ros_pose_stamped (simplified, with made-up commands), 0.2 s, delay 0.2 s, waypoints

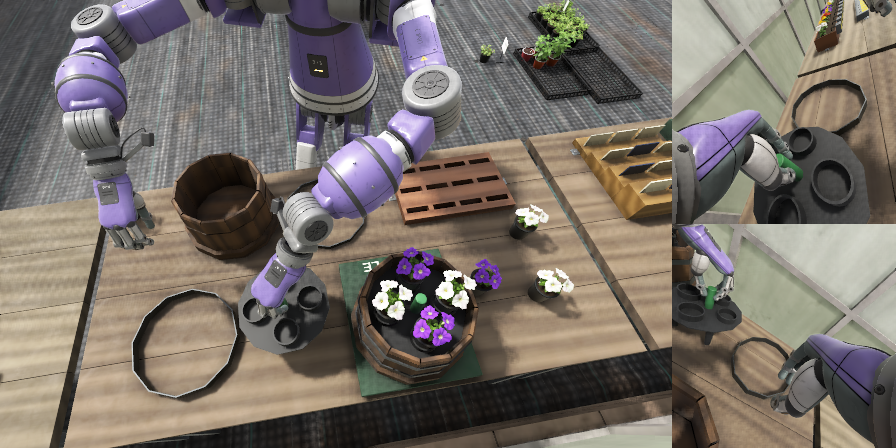R 583 -227 219, 3 3 -100, 92 39 3, 27, tips 15 26 124, 21 68 125, 4 67 125, -13 68 122. L 633 74 160, 0 0 -100, -90 44 0, 14, tips 15 -31 124, 22 -58 126, 4 -62 125, -12 -53 122. Base. Camera 822 268 838, -49 -15 -86, -25 97 -3
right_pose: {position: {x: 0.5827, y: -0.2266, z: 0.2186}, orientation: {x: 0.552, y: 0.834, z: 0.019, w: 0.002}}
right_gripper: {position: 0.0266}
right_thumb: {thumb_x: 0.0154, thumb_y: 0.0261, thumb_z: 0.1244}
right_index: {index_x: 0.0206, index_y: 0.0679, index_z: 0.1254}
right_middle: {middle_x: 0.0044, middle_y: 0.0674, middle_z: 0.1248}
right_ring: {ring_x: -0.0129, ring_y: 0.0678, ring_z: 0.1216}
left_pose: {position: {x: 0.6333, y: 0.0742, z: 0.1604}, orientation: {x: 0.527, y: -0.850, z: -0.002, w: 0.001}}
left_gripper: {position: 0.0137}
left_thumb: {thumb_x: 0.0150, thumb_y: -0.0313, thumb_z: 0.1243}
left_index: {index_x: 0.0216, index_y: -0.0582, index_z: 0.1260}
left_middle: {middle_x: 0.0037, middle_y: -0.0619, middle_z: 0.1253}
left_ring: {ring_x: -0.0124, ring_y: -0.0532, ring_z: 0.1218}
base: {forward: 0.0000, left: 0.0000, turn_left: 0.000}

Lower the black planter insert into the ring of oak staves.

right_pose: {position: {x: 0.5852, y: -0.2297, z: 0.2183}, orientation: {x: 0.552, y: 0.834, z: 0.019, w: 0.004}}
right_gripper: {position: 0.0268}
right_thumb: {thumb_x: 0.0155, thumb_y: 0.0257, thumb_z: 0.1246}
right_index: {index_x: 0.0205, index_y: 0.0682, index_z: 0.1252}
right_middle: {middle_x: 0.0044, middle_y: 0.0676, middle_z: 0.1248}
right_ring: {ring_x: -0.0129, ring_y: 0.0679, ring_z: 0.1216}
left_pose: {position: {x: 0.6307, y: 0.0711, z: 0.1668}, orientation: {x: 0.528, y: -0.849, z: 0.001, w: -0.002}}
left_gripper: {position: 0.0006}
left_thumb: {thumb_x: 0.0161, thumb_y: -0.0426, thumb_z: 0.1210}
left_index: {index_x: 0.0207, index_y: -0.0501, index_z: 0.1233}
left_middle: {middle_x: 0.0040, middle_y: -0.0584, middle_z: 0.1238}
left_ring: {ring_x: -0.0124, ring_y: -0.0531, ring_z: 0.1218}
base: {forward: -0.0005, left: -0.0001, turn_left: 0.000}
